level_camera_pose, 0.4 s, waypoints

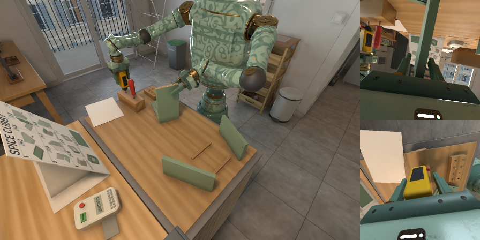R -344 530 920, 1 100 -1, 66 0 75, 66. L -48 493 748, -83 43 -35, 38 -1 -92, 44. Base. Camera 704, 0 68 73, 100 1 0
R414633480501600499566500575066 L488623437417543465538499408044 B500500500

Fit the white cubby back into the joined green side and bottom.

R414611480501600499565500576066 L488606433417544466538501408044
